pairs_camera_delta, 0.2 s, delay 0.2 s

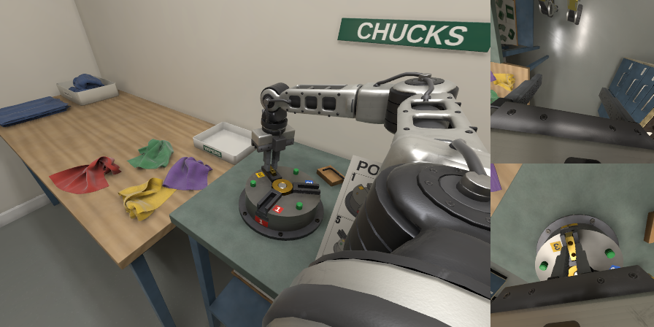R 77 7 677, 0 82 58, 92 -23 32, 14. L -366 67 -7, 0 81 58, -61 46 -65, 110. Base. Head -53 36. Camera 1357, 0 -81 -58

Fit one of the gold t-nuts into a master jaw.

R: position x=+3 y=+4 z=-7 rotation rx=+0.0 ry=-0.1 rz=+0.0 grip=-14 | L: position x=+0 y=+0 z=+0 | base forward=+0 left=+0 turn_left=+0.0 | head pan=+0.1 tilt=+0.0
